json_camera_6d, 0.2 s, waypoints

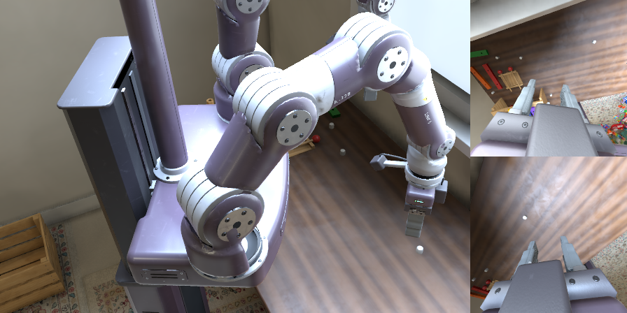R 373 134 1046, 10 75 65, -35 64 -68, 48. L 315 -162 1188, 10 76 65, -7 65 -75, 52. Base. Camera 1743, -10 -75 -65
{"right": {"position": [0.373, 0.134, 1.046], "rotation": [0.931, 0.159, -0.329, -0.350, 0.643, -0.681], "gripper": 0.048}, "left": {"position": [0.315, -0.162, 1.188], "rotation": [0.992, -0.028, -0.122, -0.074, 0.655, -0.752], "gripper": 0.052}, "base": [0.000, 0.000, 0.000]}

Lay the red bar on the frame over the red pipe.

{"right": {"position": [0.373, 0.134, 1.046], "rotation": [0.931, 0.159, -0.329, -0.350, 0.643, -0.681], "gripper": 0.048}, "left": {"position": [0.296, -0.169, 1.233], "rotation": [0.995, -0.059, -0.086, -0.027, 0.655, -0.755], "gripper": 0.049}, "base": [0.000, 0.000, 0.000]}
